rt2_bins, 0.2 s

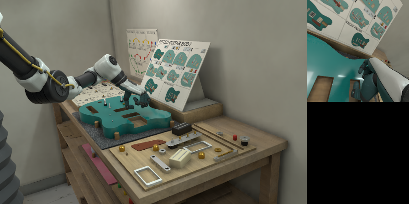R 570 -380 906, 0 1 -100, 30 -95 -1, 15, tips 17 26 107, 18 68 108, 7 44 74, -10 40 66, -21 39 59. Base. Camera -475 -693 1272, 93 22 -30, 21 -98 -7

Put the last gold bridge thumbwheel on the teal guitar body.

0 127 128 128 128 128 128 215 128 128 128 128 128 128 128 128 128 128 128 128 128 128 128 118 120 128
